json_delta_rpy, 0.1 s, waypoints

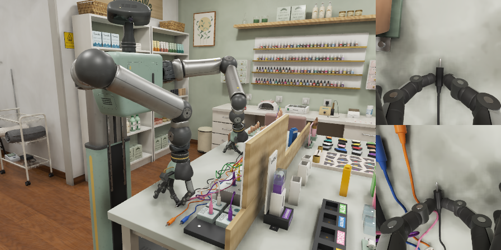R 470 -209 869, 1 1 -100, -100 -2 -1, 6, tips 0 -12 145, 23 88 140, 0 11 146, -23 88 140. L 464 402 868, 0 41 -91, 100 0 0, 9, tips 0 16 144, 23 -90 139, 0 -11 145, -23 -89 139. Base. Camera 915 -890 1323, -51 83 -23, 85 53 1

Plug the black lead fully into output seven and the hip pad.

{"right": {"position": {"x": -0.2, "y": -0.2, "z": -0.1}, "rotation": {"roll": -0.4, "pitch": 0.2, "yaw": -0.5}, "grip": 0.00, "thumb": {"thumb_x": 0.0, "thumb_y": 4.3, "thumb_z": -1.6}, "index": {"index_x": 0.0, "index_y": -0.4, "index_z": 0.2}, "middle": {"middle_x": 0.0, "middle_y": -5.6, "middle_z": -2.1}, "ring": {"ring_x": 0.0, "ring_y": -0.4, "ring_z": 0.2}}, "left": {"position": {"x": 0.5, "y": 0.2, "z": -0.5}, "rotation": {"roll": 0.1, "pitch": -0.1, "yaw": -0.5}, "grip": 0.04, "thumb": {"thumb_x": 0.0, "thumb_y": -2.2, "thumb_z": 0.2}, "index": {"index_x": 0.0, "index_y": 0.7, "index_z": 0.1}, "middle": {"middle_x": 0.0, "middle_y": 1.0, "middle_z": 0.0}, "ring": {"ring_x": 0.0, "ring_y": -2.8, "ring_z": -1.5}}, "base": {"forward": 0.1, "left": -0.1, "turn_left": 0.0}}
